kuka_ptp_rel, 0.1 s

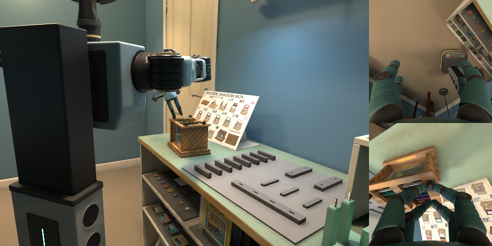R joints 93 8 -95 67 76 -99 31, 564 -73 991, 17 -33 -93, 89 46 0, 12, tips 19 -15 130, 19 13 131, -19 7 131, -19 -5 131. L joints -2 103 22 106 109 -104 111, 385 422 1132, 0 0 -100, 0 -100 0, 112, tips 19 66 131, 19 -66 131, -19 -66 131, -19 66 131. Torso joints 711. Base. Camera -537 -507 1203, 92 33 -21, 34 -94 2

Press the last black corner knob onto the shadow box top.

R: PTP_REL {A1 -0.22, A2 0.18, A3 -0.09, A4 0.13, A5 -0.16, A6 0.20, A7 0.03}
R: GRIP(0.0)
R: SET_thumb({thumb_x -0.1, thumb_y 1.6, thumb_z -0.9})
R: SET_index({index_x 0.0, index_y -1.9, index_z -0.9})
R: SET_middle({middle_x 0.0, middle_y -2.0, middle_z -1.1})
R: SET_ring({ring_x 0.0, ring_y 2.1, ring_z -0.8})
